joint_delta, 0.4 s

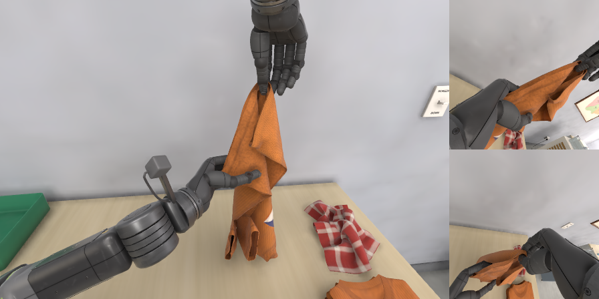R joints 151 16 -117 75 107 -93 76, 501 -122 497, 0 0 -100, 86 -51 0, 0, tips 16 46 122, 19 60 126, 4 53 125, -13 50 122, -27 52 110. L joints 64 27 -63 120 9 -44 145, 476 -100 341, 14 -99 -1, -99 -14 0, 20, tips 15 -29 124, 21 -65 125, 4 -64 125, -12 -65 121, -27 -67 109. Torso joints 275. Base. Head -6 26. Camera 112 -9 592, 87 -9 -49, -10 -99 1

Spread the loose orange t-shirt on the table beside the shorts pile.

R500500500500500500500501t502522489i500480492m501493497r500500500l500500500 L497515505512507502499506t500503500i500497500m500497500r500497500l500497500 B500500500
